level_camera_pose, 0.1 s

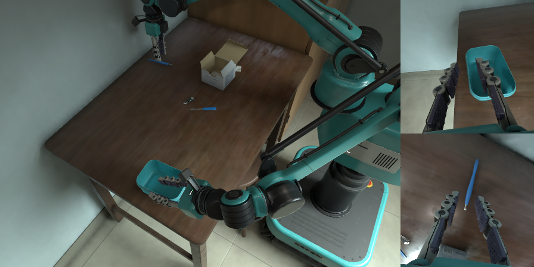R -190 781 1021, 0 100 -1, 35 1 94, 34. L -127 727 363, -75 50 44, 46 -9 88, 36. Camera 837, -2 80 60, 100 3 0
R452695505500600499535501594034 L468682341425550544546491588036

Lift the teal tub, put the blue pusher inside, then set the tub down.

R452696506500600500535500594034
